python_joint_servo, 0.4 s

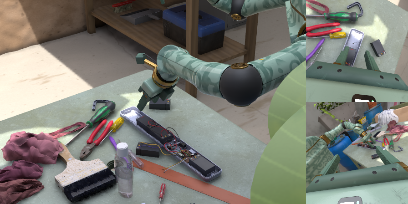R joints 68 33 -17 92 -91 106 -70, 551 -143 288, -15 98 -16, 97 11 -22, 110. L joints 115 55 -107 112 -121 57 14, 604 198 76, 43 -30 -85, -57 -82 1, 48. Torso joints 149. Camera 351 1453 870, 16 -84 -53, -99 -17 -3
right.servo_j([1.188, 0.582, -0.299, 1.604, -1.581, 1.846, -1.215])
right.gripper.move(0.110)
left.servo_j([2.004, 0.952, -1.872, 1.953, -2.116, 0.992, 0.252])
left.gripper.move(0.048)
torso.move(0.149)

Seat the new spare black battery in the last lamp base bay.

right.servo_j([1.189, 0.582, -0.299, 1.605, -1.581, 1.846, -1.213])
left.servo_j([2.006, 0.718, -1.886, 2.040, -2.529, 1.309, 0.927])
left.gripper.move(0.053)
